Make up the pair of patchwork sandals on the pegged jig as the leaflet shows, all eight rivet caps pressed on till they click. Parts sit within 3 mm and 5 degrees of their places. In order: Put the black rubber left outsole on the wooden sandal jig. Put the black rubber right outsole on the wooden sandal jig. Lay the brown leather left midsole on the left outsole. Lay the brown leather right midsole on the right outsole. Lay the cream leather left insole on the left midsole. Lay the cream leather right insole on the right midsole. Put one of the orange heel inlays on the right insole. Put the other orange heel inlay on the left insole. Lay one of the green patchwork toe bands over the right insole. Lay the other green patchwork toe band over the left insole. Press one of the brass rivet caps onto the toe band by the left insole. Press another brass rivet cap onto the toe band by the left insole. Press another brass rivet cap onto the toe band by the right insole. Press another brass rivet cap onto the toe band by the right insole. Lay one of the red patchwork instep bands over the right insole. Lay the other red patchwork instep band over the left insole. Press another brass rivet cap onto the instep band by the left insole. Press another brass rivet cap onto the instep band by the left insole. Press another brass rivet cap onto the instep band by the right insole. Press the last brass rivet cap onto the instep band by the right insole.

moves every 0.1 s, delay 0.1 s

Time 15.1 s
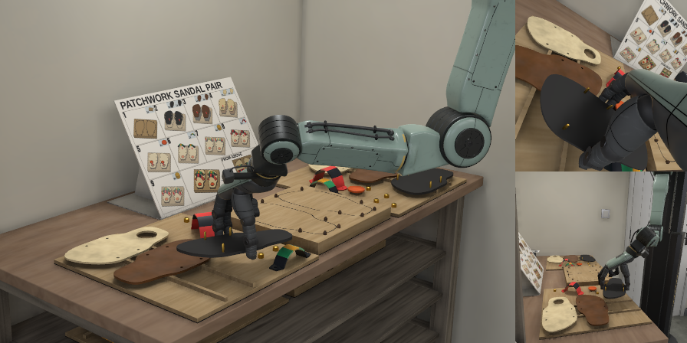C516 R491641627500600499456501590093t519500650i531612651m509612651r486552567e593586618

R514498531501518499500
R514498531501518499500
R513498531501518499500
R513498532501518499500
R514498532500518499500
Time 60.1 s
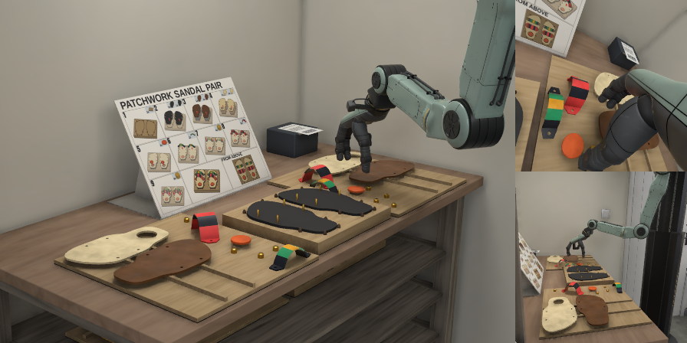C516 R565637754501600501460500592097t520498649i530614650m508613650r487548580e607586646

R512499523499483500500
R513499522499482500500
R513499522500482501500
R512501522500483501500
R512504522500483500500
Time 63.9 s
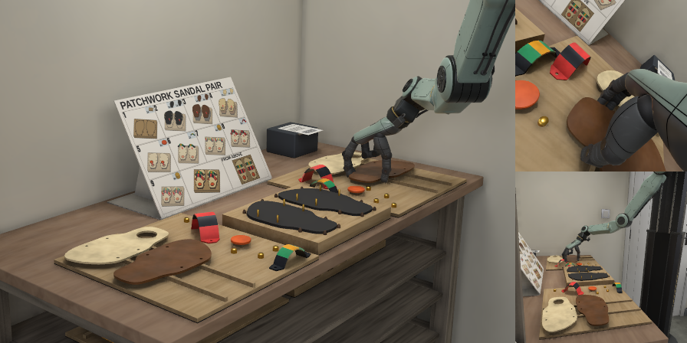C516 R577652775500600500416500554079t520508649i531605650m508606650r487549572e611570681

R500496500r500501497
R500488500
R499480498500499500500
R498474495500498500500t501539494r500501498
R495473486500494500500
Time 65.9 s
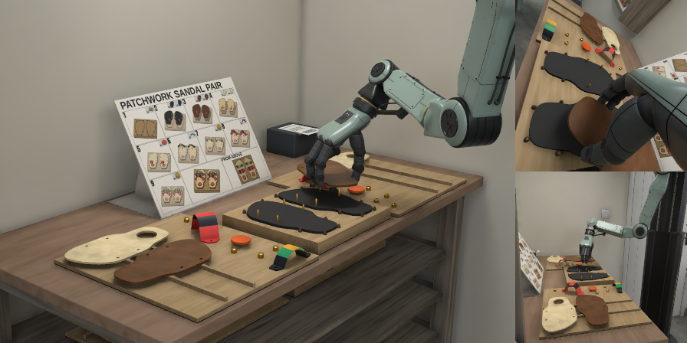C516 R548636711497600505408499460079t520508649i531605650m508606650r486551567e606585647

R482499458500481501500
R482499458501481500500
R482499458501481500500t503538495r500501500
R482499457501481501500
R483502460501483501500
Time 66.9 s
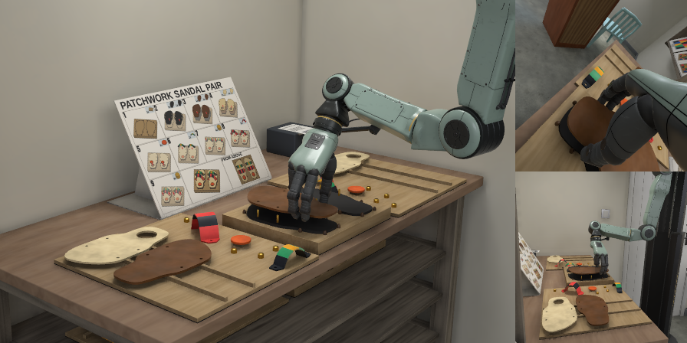C516 R531641675494600506444501417079t521508649i531605650m508606650r486552567e604587635

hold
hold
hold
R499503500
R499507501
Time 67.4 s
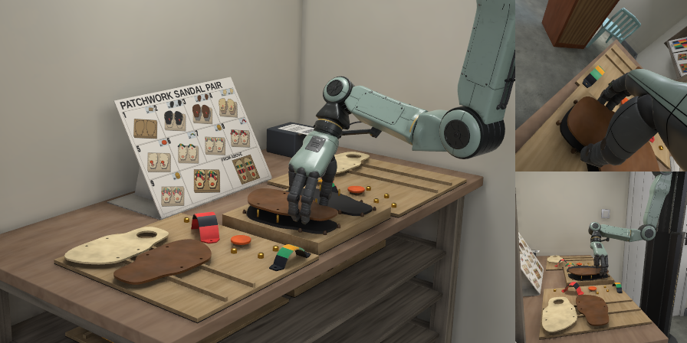C516 R531642675494600505444501417079t521508649i531605650m508606650r486552567e604587635

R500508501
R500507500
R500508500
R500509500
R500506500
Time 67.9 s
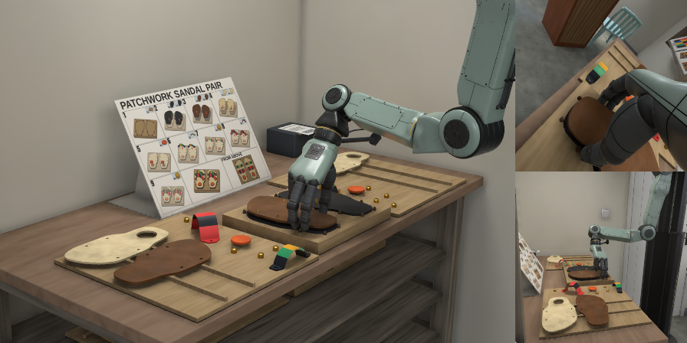C516 R531647675494600505444501417079t521508649i531605650m508606650r486552567e604587635

R500502500500500500500t501529497i499486500m499485498
Rt500510500i500495500m500495500
R500502500t500499500i500501500m500501500
hold
Ri500501500m500501500
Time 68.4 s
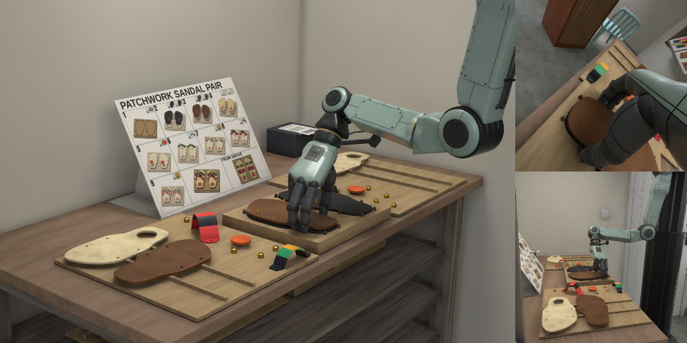C516 R531647675493600504444500417082t520505649i531605650m508607650r486552567e604587636

Rt500501500i500502500m500501500
Rt500498500i500504500m500503500
Rt500493500i500509500m500507500r500498503
Ri500510500m500505500r500497507
Rt499497500i500510500m500502500r500497508
Rt499501500i500507500m500499500r500498507
Rm500498500r500500505
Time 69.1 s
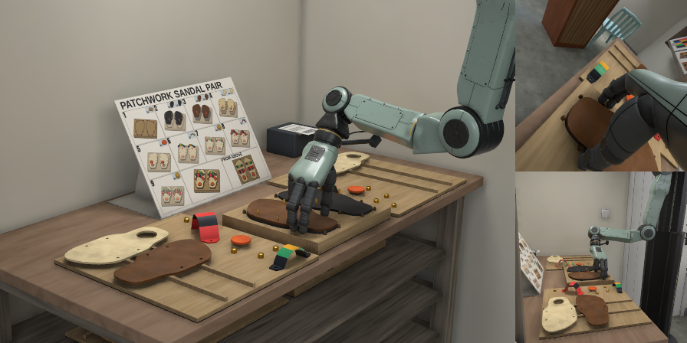C516 R531648675493600504444500417096t520498649i531613650m508614650r487549574e604587636

Rr500500504
Rt500501500i500496500
Ri500494500
R500500500t500501500i501500500
R500493500t500499500i500497500m499500500
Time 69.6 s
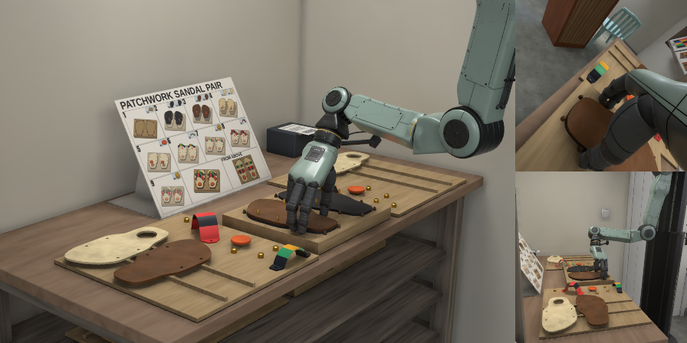C516 R531648675493600505444500417094t519500649i531615650m508612650r487548580e604587636

R498487498500501500500m500501500
R489486492499506500500
R480488485499512500500
R473493480499516500500
R470497478499517500500
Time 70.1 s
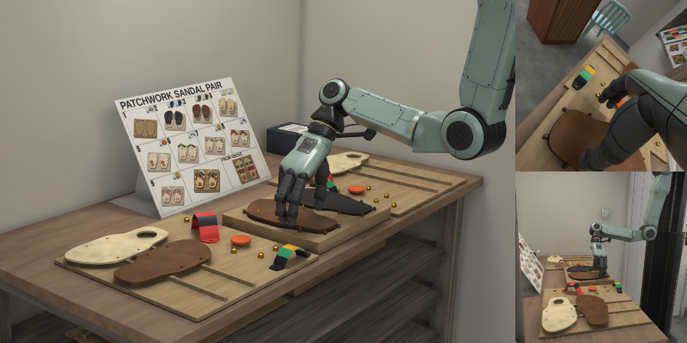C516 R525642671494600505434500425095t519499649i531612650m508613650r487548580e605587634

R469499478498518501500
R469500478498519501500
R469499478498519501500
R469499478499518501500
R469500478499518501500
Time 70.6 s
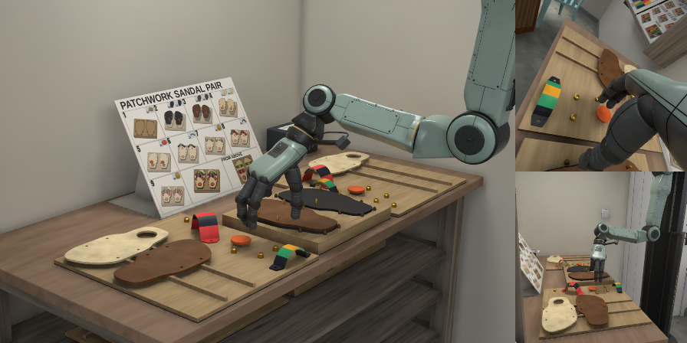C516 R508641659497600503412499453095t519499649i531612650m508613650r487548580e606588629

R469500478499519502500
R469499478499519502500
R469499478499518501500
R469499478499518501500
R469499477499519501500
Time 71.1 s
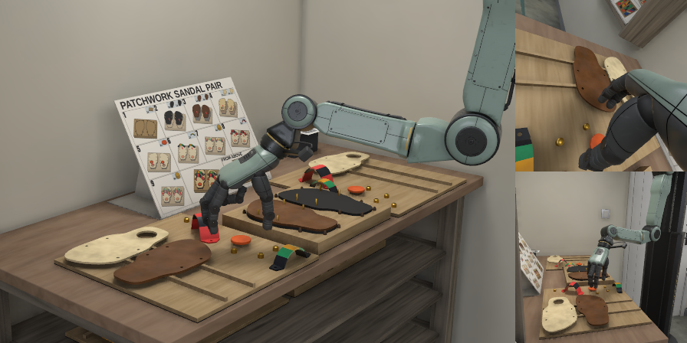C516 R490641647498600503401498486095t519499649i531612650m508613650r487548580e603588627

R469500477499519501500
R468499478499518501500
R469499478499518500500
R469499478500518500500
R469499478500518500500
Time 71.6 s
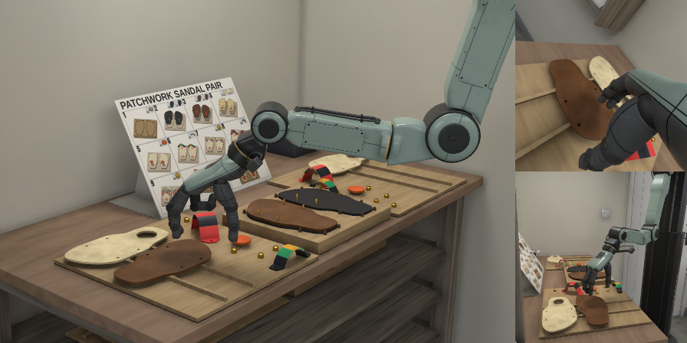C516 R473641635499600501403499523095t519499649i531612650m508613650r487548580e591586625

R469499477499518500500
R469500477499518500500
R469499478500518500500
R470499479500518500500
R471499479500517500500
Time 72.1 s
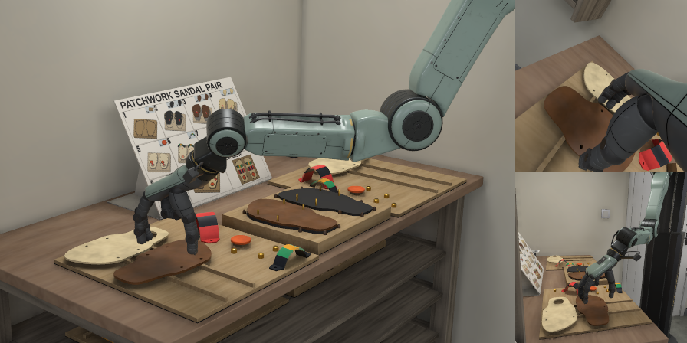C516 R455641623500600501416500555095t519499649i531612650m508613650r487548580e571578619

R476502482500515500500
R481505486499512500500
R485508489499509500500
R491511493500505501500
R497513498
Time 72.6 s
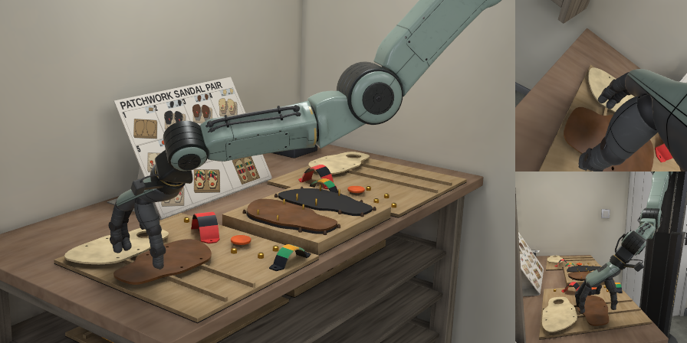C516 R443644615500600500432500573095t519499649i531612650m508613650r487548580e550564611

R500509500500500500500
hold
hold
hold
R500506500
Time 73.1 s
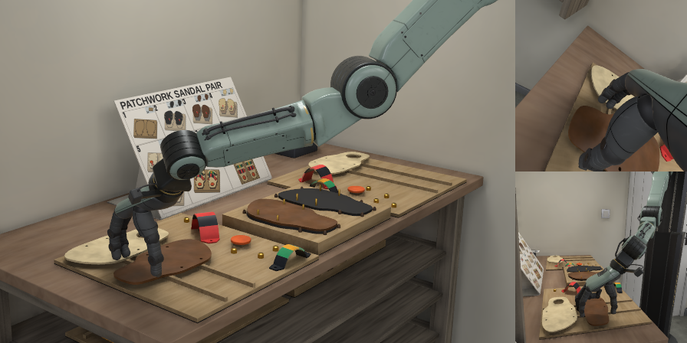C516 R443647615500600500432500574095t519499649i531612650m508613650r487548580e547561610

R500511500
R500512500
R500511500
R500506500
hold
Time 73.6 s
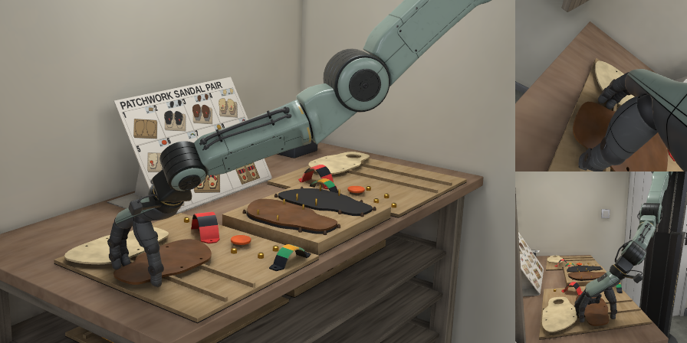C516 R443652615500600500432500574095t519499649i531612650m508613650r487548580e543558610

R500500499
hold
Rt500503500i500496500m500497500
Rt500505500i500495500m500495500
Ri500495500
Rt500505500i500495500m500495500
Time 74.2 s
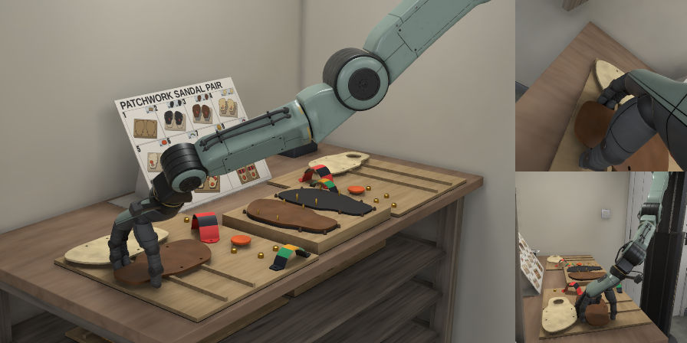C516 R443652614500600500432500574089t520502649i531609650m508611650r487548580e543558609

Rt500505500i500495500m500495500
Ri500495500m500500499
Rt500499500i500495500m500501500
Rt500506500i500497500m500497500
Rt501521499i499490500m500489499r500500497
Rt502535497i499484500m499483498r500500496
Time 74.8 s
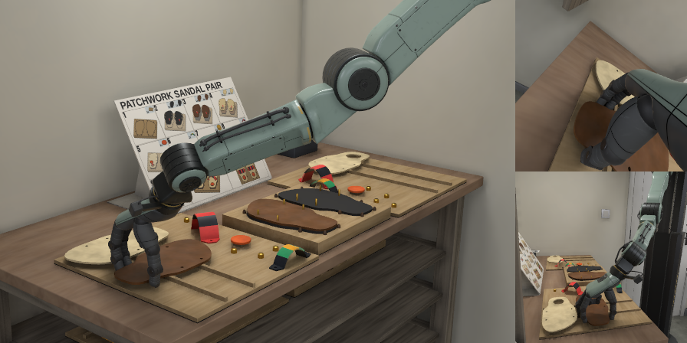C516 R443652614500600500432500574080t519506649i531603650m508607650r487548580e543558609

Rt502538495i499482499m499482497
Rt502538494i499480498m499481497r500500497
Rr500500497
Rr500500497
Rr500501497
R500496501r500501497
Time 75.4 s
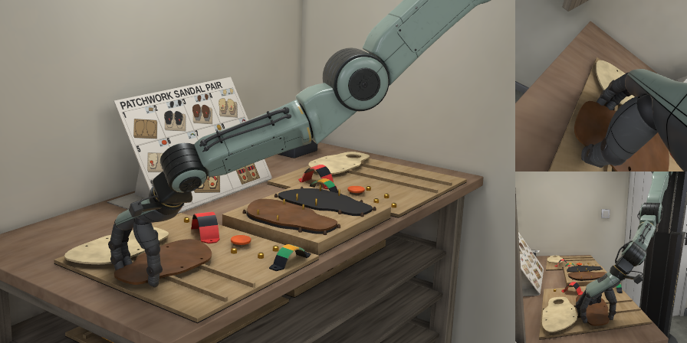C516 R443652614500600500432500574077t519508649i531603650m508606650r487548573e543558609

R500489501
R500481500r500501497
R501475501500499500500
R504474503500498500500
R509477507501496500500r500502498
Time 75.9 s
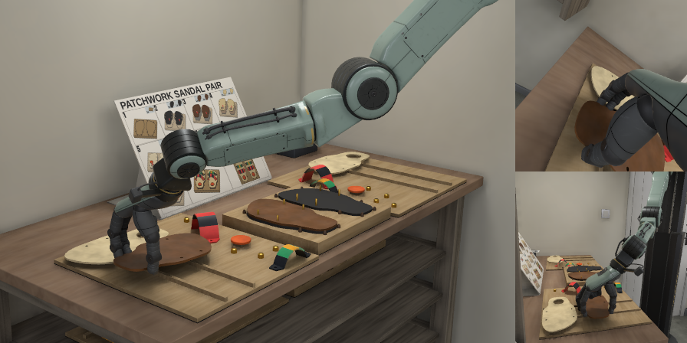C516 R443645615500600500432500573077t520508649i531603650m508606650r487550569e548563611

R513479510501495500500
R519485515500493500500
R525492520500490500500
R530497524501488500500
R535499528501486500500
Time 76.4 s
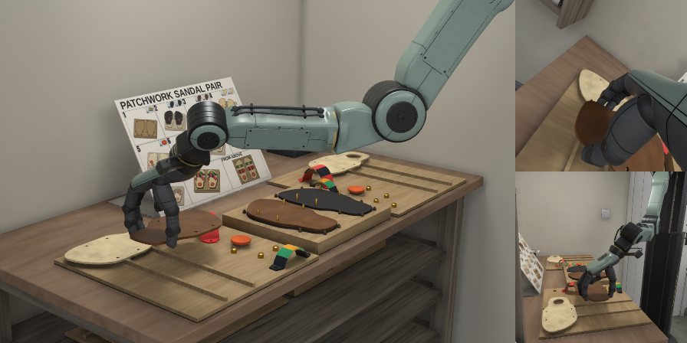C516 R452635621499600500423499564077t520508649i531603650m508606650r486552567e564575616

R539500532501485500500
R541501533501484500500
R542501533501484500500
R542501533501484500500
R541501533501484500500
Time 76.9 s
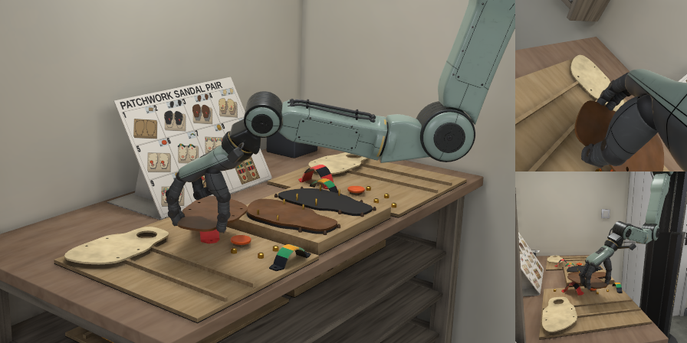C516 R474635638498600501408497539077t520508649i531603650m508606650r486552567e591586625

R541502533501484500500
R541502533501484500500
R541501533502483499500
R541501533502483499500
R541501533502484499500
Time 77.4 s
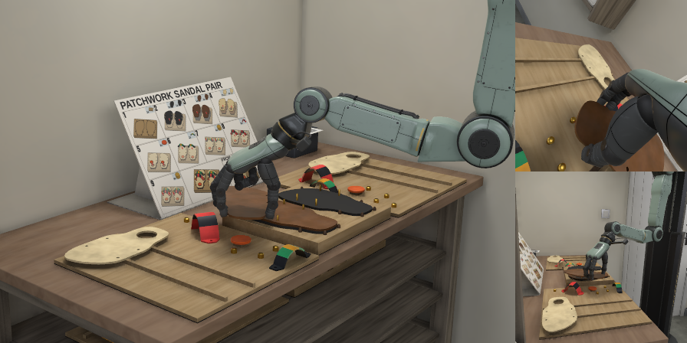C516 R498635656496600502400496508077t520508649i531603650m508606650r486552567e610588625

R541501533502484499500
R541502533502484499500
R541502533502484499500
R541502533502483498500
R541502534502483498500
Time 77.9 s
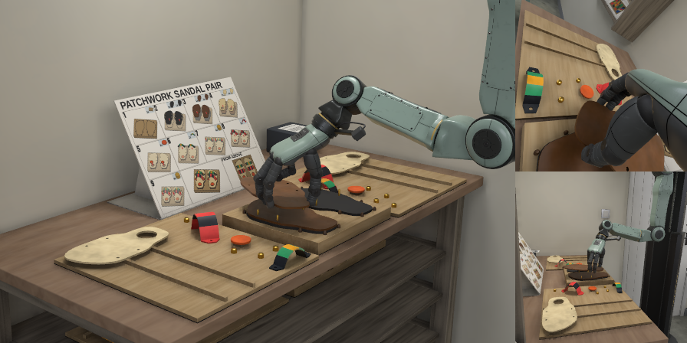C516 R521636674494600504403495476077t520508649i531602650m508606650r486552567e614588624

R541501534502484498500
R542501533502484498500
R542501534502483498500
R540502533501484497500
R536505530501486497500
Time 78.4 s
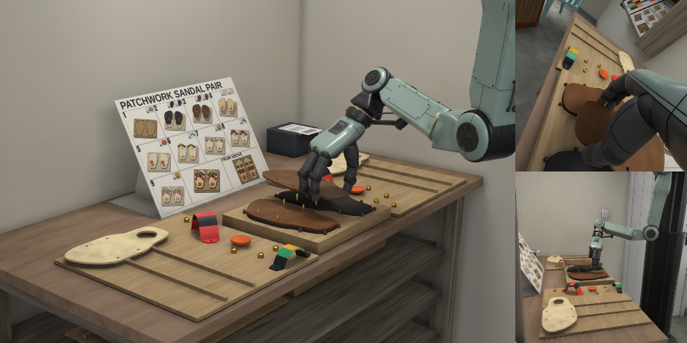C516 R545636692492600505416496447077t520508649i531602650m508606650r486552567e610588633

R529508524502488497500
R517512514501493498500
R506514505
R502509500
R500502500
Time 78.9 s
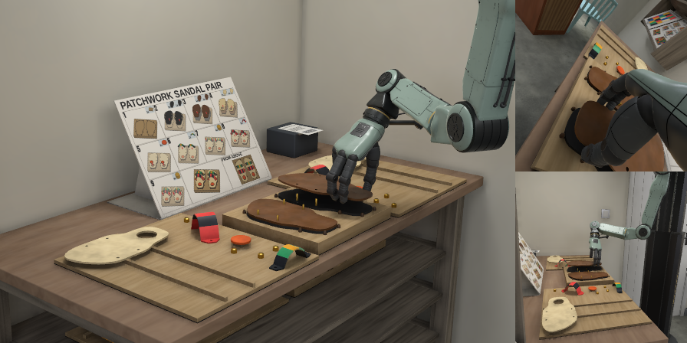C516 R558641702492600505426497433077t520508649i531602650m508606650r486552567e609587642

R500500500501500499500
hold
hold
R499501500500500498500
R499502501
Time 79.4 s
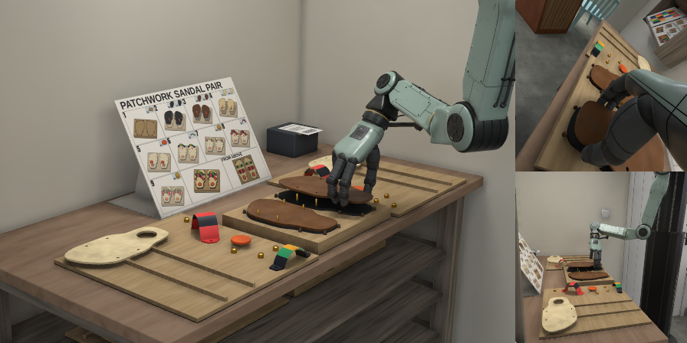C516 R558642702494600506426499433077t520508649i531602650m508606650r486552567e608587642

R500504501500500498500
R500505500
R500506500
R500507500
R500508500
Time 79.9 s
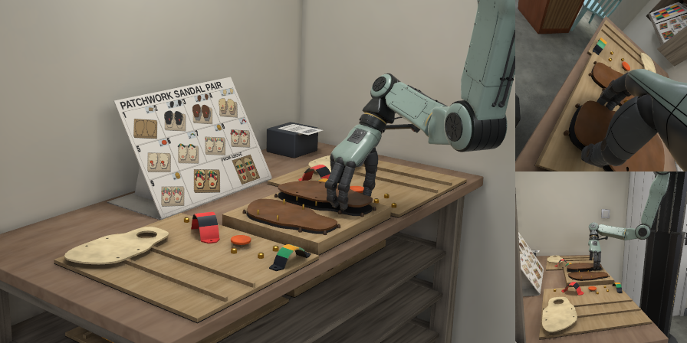C516 R558645702497600505426501433077t520508649i531602650m508606650r486552567e608586643

R500508500
R500504500
Rt501527498i498486500m500487499
R500502500t500508500i499496500m500496500
Rt500499500i500501500m500501500
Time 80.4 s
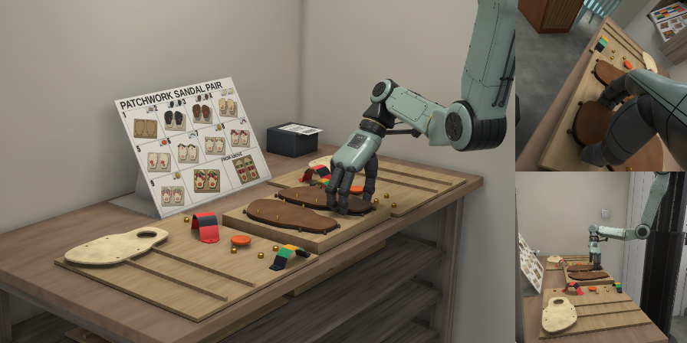C516 R558647702497600505426501433077t520508649i531603650m508606650r486552567e608586643

hold
Ri500501500m500501500
Rt500501500i500502500m500501500
Rt500498500i500504500m500503500
Rt500493500i500509501m500507500r500498504
Rt500493500i500510500r500498506
Rt500497500i500511500m500503500r500499506
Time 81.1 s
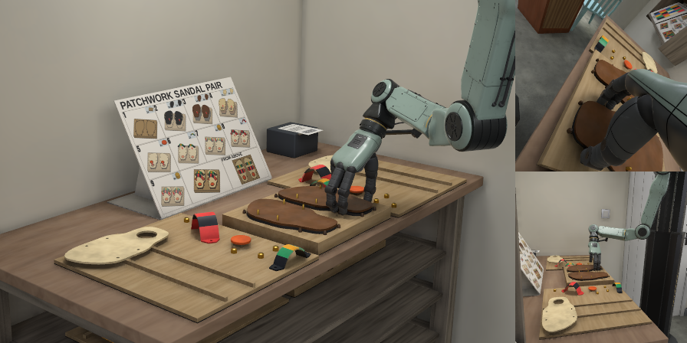C516 R558647702496600505426500433085t520503649i531605650m508611650r487552568e608586643

Rm500499500r500499507
Rt500502500i499506499m500498500r500499506
Rm500497500r500498505
Ri500501500r500499503
Ri500496500m500497500
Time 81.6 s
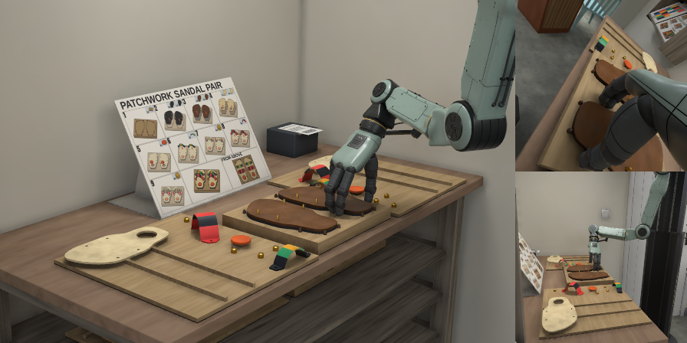C516 R558648702496600505426501433095t519501648i530616649m508613650r487549578e608586643

R501499500t500498500i501497501m500499500
R501493500
R498486499t500499500m500501500
R489479496500503500500i500499500
R479477492499507500500m500501500
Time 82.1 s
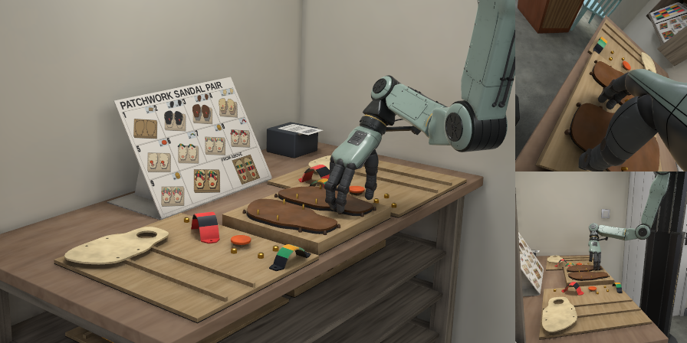C516 R557644702496600505426501433095t519499648i531614650m508612650r487548580e608586642

R466485488499511500500
R456495485499514500500
R452499483499515501500
R452499483499516501500
R452499483499516501500
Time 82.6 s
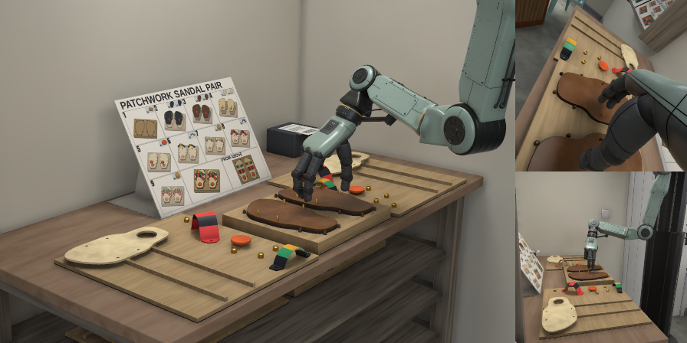C516 R538638696498600505413501450094t519499648i531613650m508613650r487548580e606587639

R452499483499515502500
R452500483499515502500
R451500483499516502500
R452499484499516502500
R452499484500516501500
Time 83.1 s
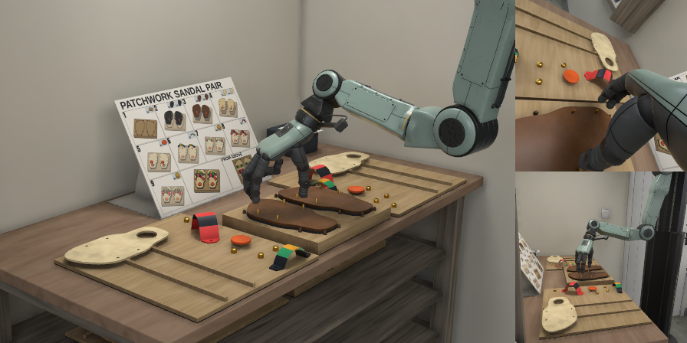C516 R511637687499600503402500479094t519499648i531613650m508613650r487548580e601587637

R452499483500516501500
R451499483500515502500
R451499483500515502500
R452499483499516501500
R452499484499516501500
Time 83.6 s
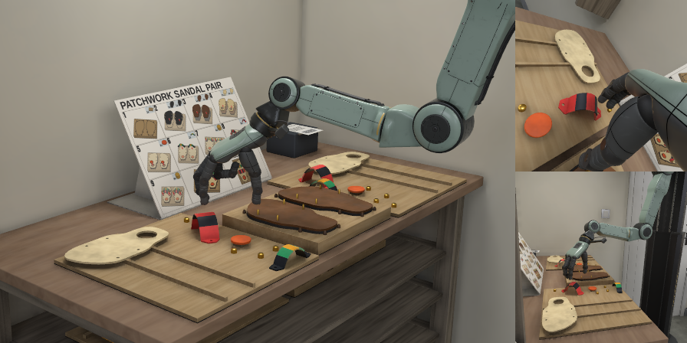C516 R483637678500600502400499509094t519499648i531613650m508613650r487548580e589584637

R452499484500516501500
R452499483500515500500
R452499483500515500500
R453501484500515501500
R458504486500514501500
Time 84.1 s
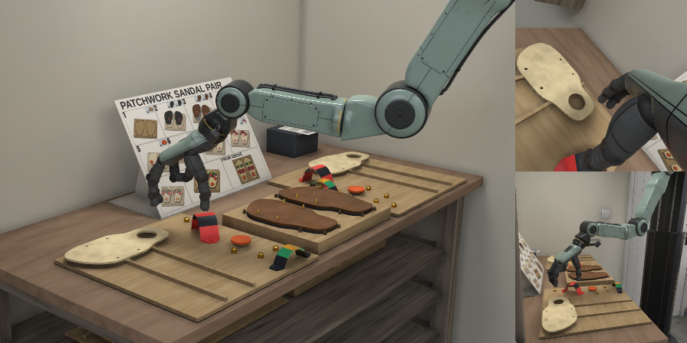C516 R457636669501600500408501538094t519499648i531613650m508613650r487548580e568576637

R470513490501510500500
R481522494501506500500
R492523497
R498518499
R501511501
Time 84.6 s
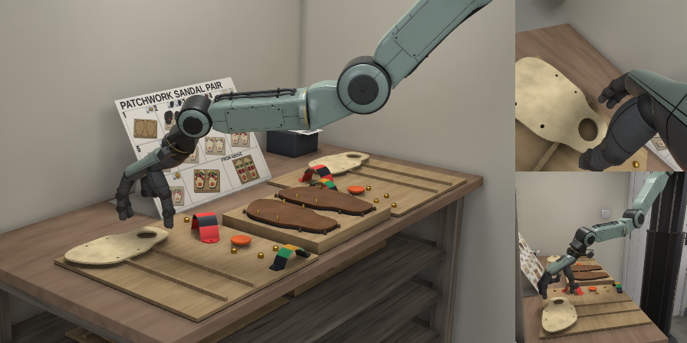C516 R441644664501600500415501553094t519499648i531613650m508613650r487548580e551565636

hold
hold
hold
R500506500500501501500
R500511500
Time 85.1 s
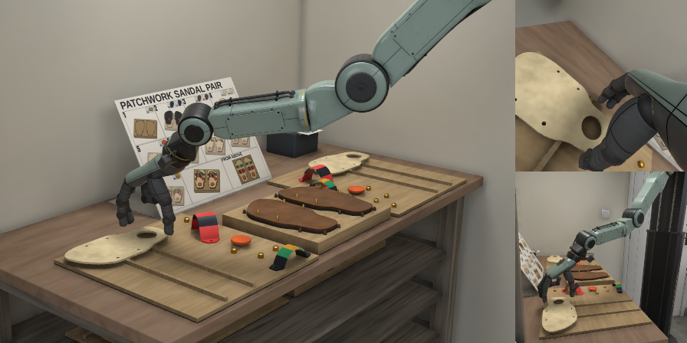C516 R442647665500600500415500553094t519499648i531613650m508613650r487548580e550564636

R500513500
R499511501
R500507500
hold
hold
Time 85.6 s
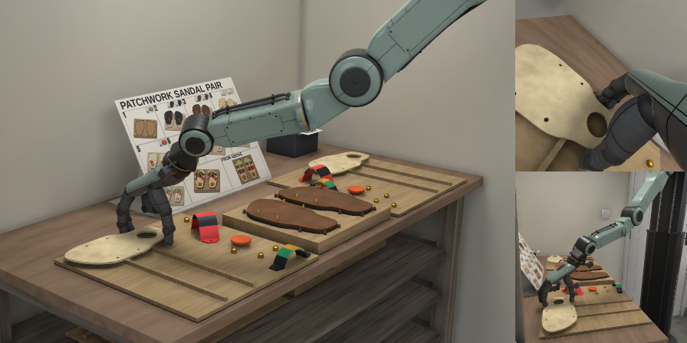C516 R441653665500600500415500553094t519499648i531613650m508612650r487548580e547562637

hold
Rt500504500i500497500m500496500
Rt500506500i500495500m500495500
Rt500506500m500495500
Rt500506500i500495500m500495500
Rt500505500i500495500m500495500
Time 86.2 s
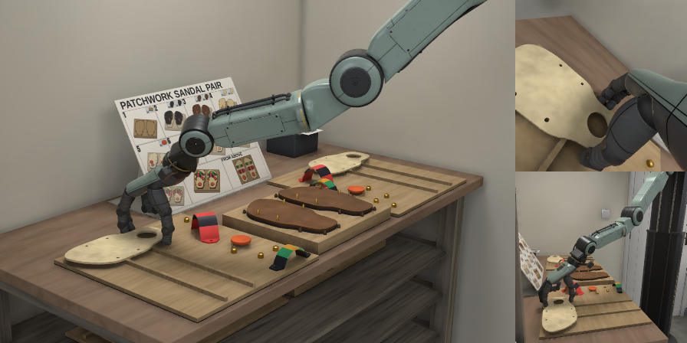C516 R441653665500600500415500553085t520504648i531608650m508609650r487548580e548562637

Rt500501500i499500500m500495500
Ri500501500m500495500
Rm500495500
Rt500507500i500497500m500498500
Rt501522499i499490500m500492499r500500497
Rt502535497i499483500m500485498r500500496
